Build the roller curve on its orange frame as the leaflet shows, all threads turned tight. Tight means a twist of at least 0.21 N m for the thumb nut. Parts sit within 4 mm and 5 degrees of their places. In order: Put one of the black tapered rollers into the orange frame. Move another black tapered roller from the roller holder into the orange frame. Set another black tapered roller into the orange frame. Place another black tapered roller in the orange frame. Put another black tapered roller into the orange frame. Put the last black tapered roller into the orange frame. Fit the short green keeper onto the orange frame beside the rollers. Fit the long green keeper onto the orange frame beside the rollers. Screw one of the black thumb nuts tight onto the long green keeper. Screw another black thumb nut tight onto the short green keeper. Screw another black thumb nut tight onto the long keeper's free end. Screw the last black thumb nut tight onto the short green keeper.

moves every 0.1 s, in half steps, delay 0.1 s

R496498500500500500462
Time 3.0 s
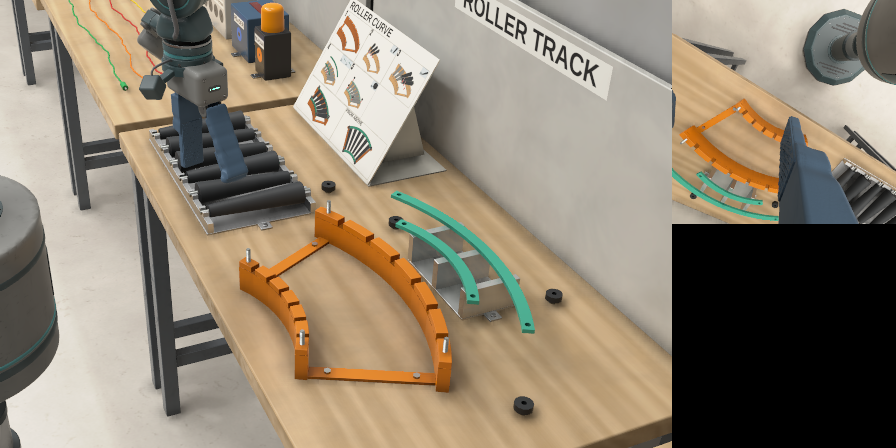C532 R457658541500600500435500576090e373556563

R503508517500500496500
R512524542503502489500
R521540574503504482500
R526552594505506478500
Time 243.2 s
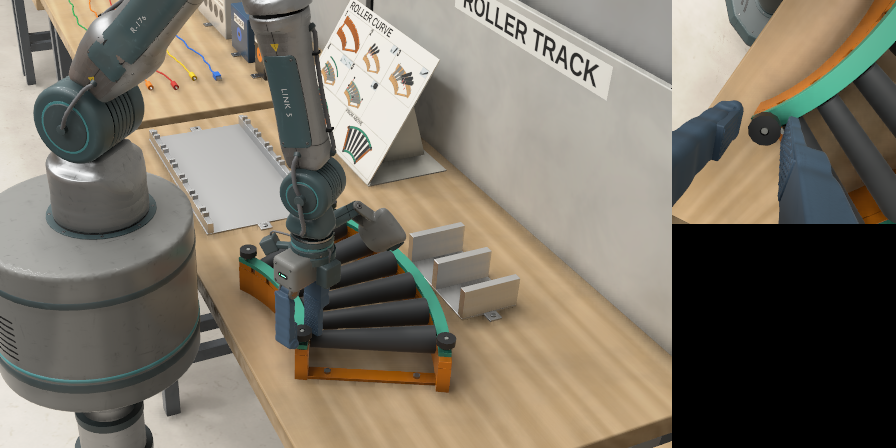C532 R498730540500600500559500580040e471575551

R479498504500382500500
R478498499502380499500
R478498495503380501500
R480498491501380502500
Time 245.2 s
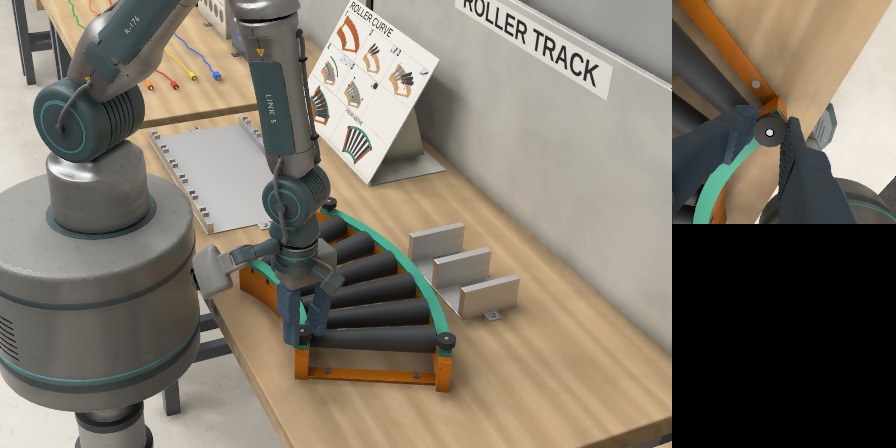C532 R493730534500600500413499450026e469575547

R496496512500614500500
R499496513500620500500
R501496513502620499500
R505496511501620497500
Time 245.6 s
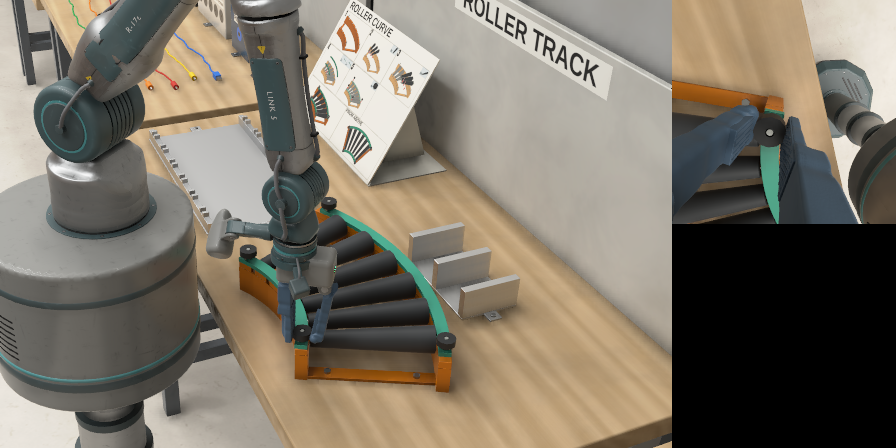C532 R492730537499600500404499527026e469575548

R506496510499620498500
R509496506499622498500
R510496501499622498500
R511496498499620498500
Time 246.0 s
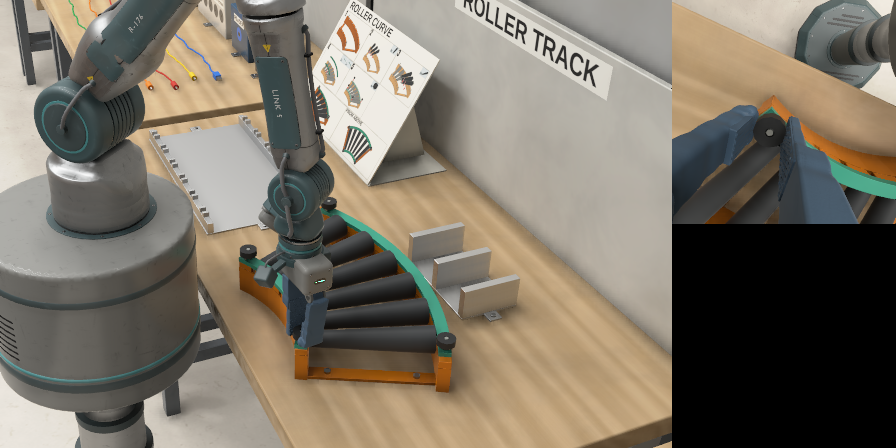C532 R494730539499600500458500591026e470575550

R508496495499620498500
R507496493497620499500
R505496490497620499500
R503496489497620499500
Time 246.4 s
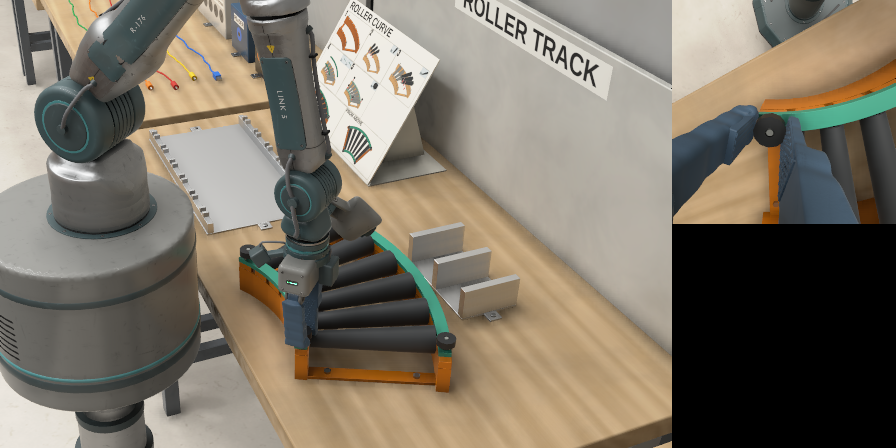C532 R497730539500600501543499590026e471576550

R501496487498622501500
R499496487498622501500
R494496487498622501500
R493496488498624501500
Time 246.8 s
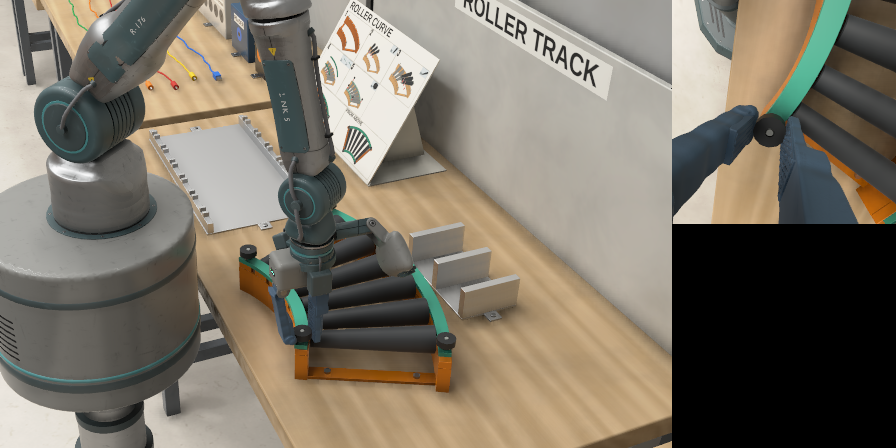C532 R499730537500600501596499527026e471576549

R490496488498624501500
R488498489499614503500
R487498491499596503500
R491498494499558503500
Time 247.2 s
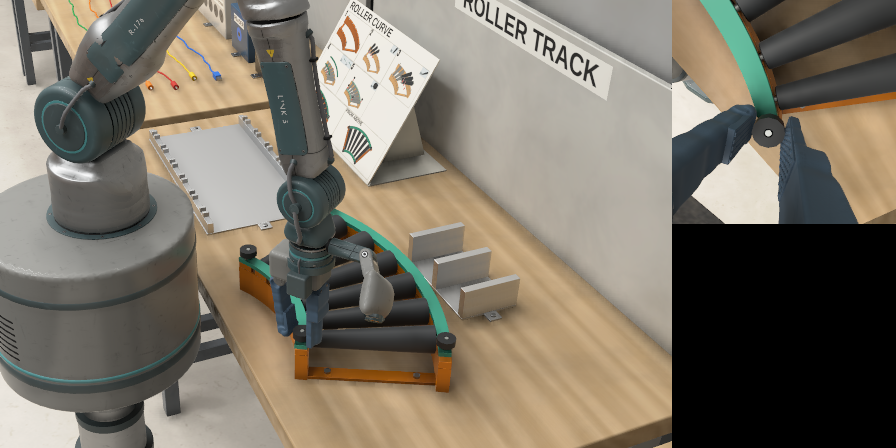C532 R499730534501600500584499446027e470576547

hold
R496498500500506500500
hold
hold
R496498500500502500512
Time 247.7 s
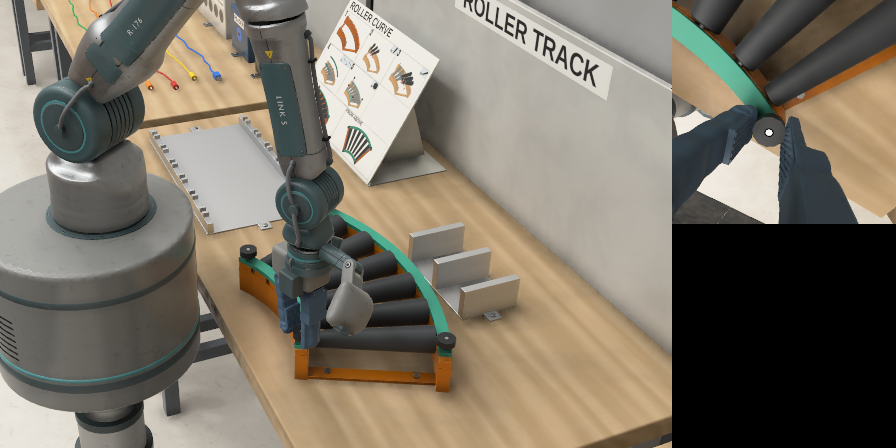C532 R498730533500600500568500427028e470576547

hold
hold
hold
R496494500
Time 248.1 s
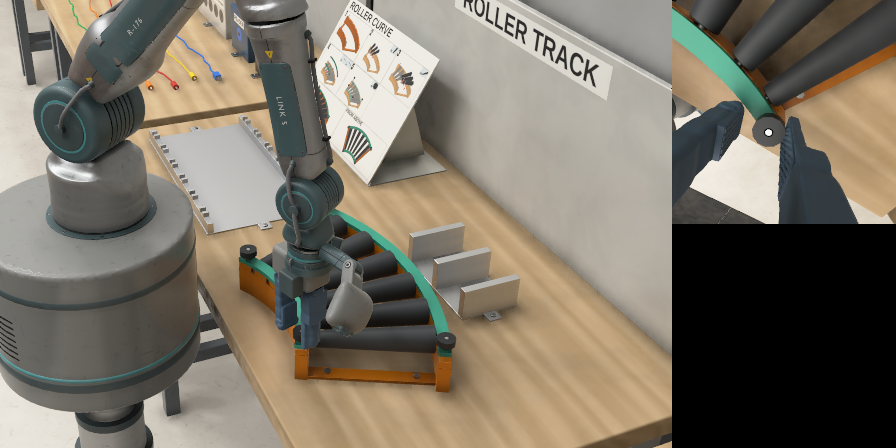C532 R498730533500600500568500427040e470576547

R497478499
R499456498
R502428499
R500410500500500500515
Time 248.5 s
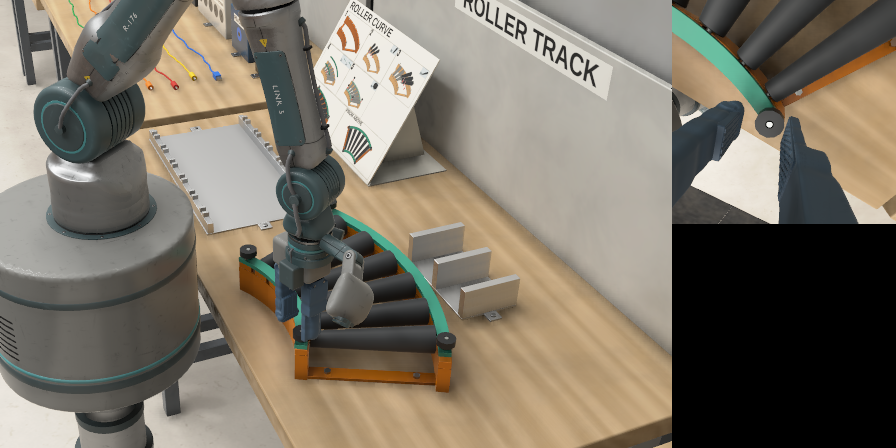C532 R498724533500600500568500426040e467573548

R500400500
R497400499
R496412500
R495430503
